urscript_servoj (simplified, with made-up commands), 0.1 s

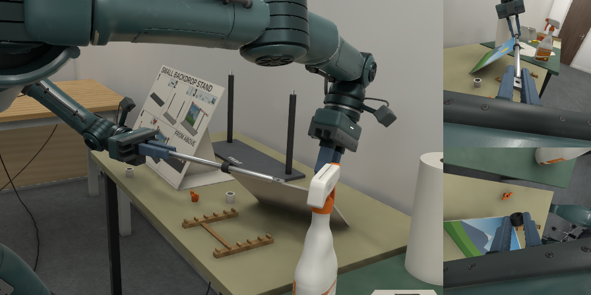R joints 85 10 -112 41 -73 98 -85, 533 -181 133, -40 -18 -90, -82 -36 44, 20. L joints 23 61 -71 100 16 39 -154, 384 136 118, 41 -91 1, -91 -41 -1, 12. Torso joints 350. Base. Camera -23 -804 465, 47 82 -31, 87 -49 2
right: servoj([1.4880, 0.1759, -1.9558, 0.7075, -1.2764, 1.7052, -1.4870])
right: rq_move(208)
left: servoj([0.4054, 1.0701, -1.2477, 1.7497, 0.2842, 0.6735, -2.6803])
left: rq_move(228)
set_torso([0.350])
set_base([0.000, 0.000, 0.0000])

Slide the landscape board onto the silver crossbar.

right: servoj([1.4882, 0.1773, -1.9549, 0.7092, -1.2756, 1.7046, -1.4867])
right: rq_move(255)
left: servoj([0.4305, 0.9832, -1.2417, 1.7371, 0.2658, 0.5973, -2.6685])
left: rq_move(255)
set_base([0.000, 0.000, -0.0001])
